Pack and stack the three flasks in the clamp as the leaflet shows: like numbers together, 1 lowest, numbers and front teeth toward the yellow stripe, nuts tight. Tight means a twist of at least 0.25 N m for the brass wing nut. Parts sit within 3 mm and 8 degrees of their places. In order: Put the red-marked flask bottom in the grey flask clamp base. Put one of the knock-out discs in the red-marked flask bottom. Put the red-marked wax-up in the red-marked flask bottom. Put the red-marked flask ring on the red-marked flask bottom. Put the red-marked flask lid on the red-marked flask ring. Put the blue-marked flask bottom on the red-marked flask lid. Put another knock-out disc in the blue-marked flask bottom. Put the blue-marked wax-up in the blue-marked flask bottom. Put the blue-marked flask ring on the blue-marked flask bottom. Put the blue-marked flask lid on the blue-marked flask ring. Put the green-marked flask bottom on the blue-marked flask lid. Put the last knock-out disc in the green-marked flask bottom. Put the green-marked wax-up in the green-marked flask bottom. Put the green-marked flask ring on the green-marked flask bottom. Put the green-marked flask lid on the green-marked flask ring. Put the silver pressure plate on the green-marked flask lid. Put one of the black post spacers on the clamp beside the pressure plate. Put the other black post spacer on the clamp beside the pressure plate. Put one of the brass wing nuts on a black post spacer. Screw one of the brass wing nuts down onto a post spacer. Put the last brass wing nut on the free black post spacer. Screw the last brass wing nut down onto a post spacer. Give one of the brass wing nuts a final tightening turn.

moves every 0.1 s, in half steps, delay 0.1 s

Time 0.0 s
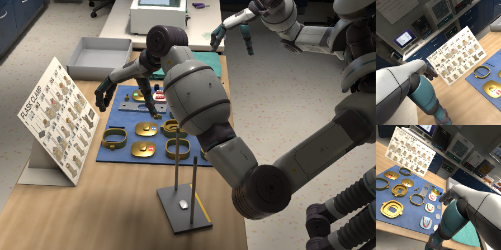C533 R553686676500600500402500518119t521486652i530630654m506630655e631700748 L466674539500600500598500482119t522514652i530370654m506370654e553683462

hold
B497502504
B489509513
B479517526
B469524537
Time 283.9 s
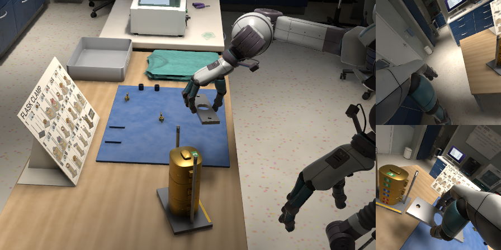C533 R522696579493600499402493482051t522520653i534592654m509593655e584665694 L578674438500600500591500541119t522514652i530370654m506370654e705630396

R471440402500494500500e434470411
R471446402502494499500e439468408
R470454407501494498500e448468411
R469456411500494500500e456472415
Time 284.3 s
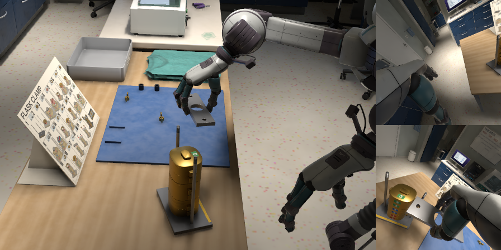C533 R516685559494600500403494478051t522520653i534592654m509593655e570660675 L578674438500600500591500541119t522514652i530370654m506370654e705631396

R470468415500494500500e461482418
R470474413500494500500e465484417
R466476406500496500500e469476409
R466484400500494500500e471482402
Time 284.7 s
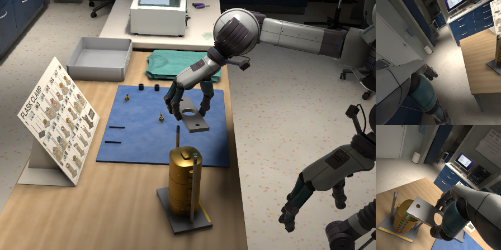C533 R509679541495600500404496474051t522520653i534592654m509593655e562655658 L578674438500600500591500541119t522514652i530370654m506370654e705631396

R466500402500494500500e474492407
R470518413500496500500e480504420
R479526444500498500500e489510449
R490522474e496512478
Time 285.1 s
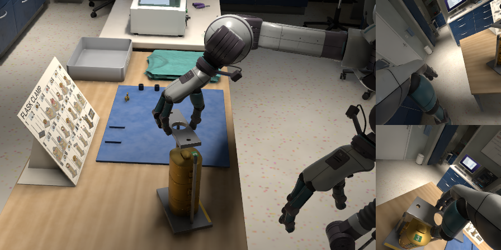C533 R502680520497600501405498470051t522520653i534592654m509593655e556654636 L578674437500600500591500541119t522514652i530370654m506370654e705630396

R499514496e500512500
R501502504e501506502
Re502498506
hold
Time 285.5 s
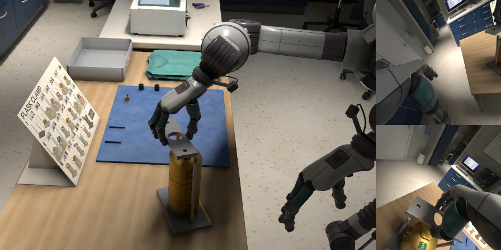C533 R501683518497600500405497470051t522520653i534592654m509593655e556655635 L578674438500600500591500541119t522514652i530370654m506370654e705630396

hold
hold
hold
hold
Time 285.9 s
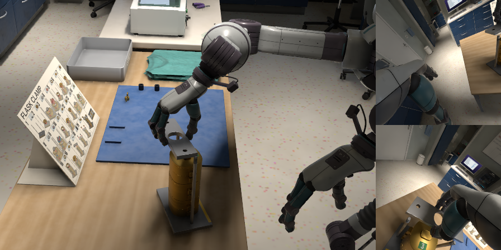C533 R501683518497600500405497470051t522520653i534592654m509593655e556655636 L578674438500600500591500541119t522514652i530370654m506370654e705630396

hold
R502494499
R504494499
hold
